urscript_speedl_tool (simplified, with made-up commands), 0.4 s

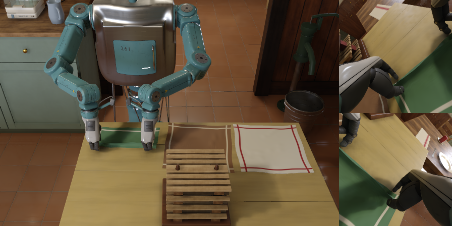R -281 958 1007, 0 94 35, -1 35 -94, 13, tips 15 27 124, 16 67 125, 6 44 74. L -84 958 1005, 0 94 34, 0 -34 94, 13, tips 15 -27 124, 15 -66 125, 7 -44 74. Base. Camera 1779, 0 62 78, 100 0 0

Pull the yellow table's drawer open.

right: speedl(in_tool([0.001, -0.007, -0.048, 0.00, 0.00, 0.00]), a=5)
right: rq_move(211)
right: set_thumb([0.000, 0.000, 0.000])
right: set_index([0.000, -0.001, 0.000])
right: set_middle([0.000, 0.000, 0.000])
left: speedl(in_tool([-0.002, 0.005, -0.047, 0.00, 0.00, 0.00]), a=5)
left: rq_move(209)
left: set_thumb([0.000, 0.003, 0.000])
left: set_index([-0.002, 0.000, 0.000])
left: set_middle([0.000, 0.000, 0.000])
set_base([0.000, 0.000, 0.000])
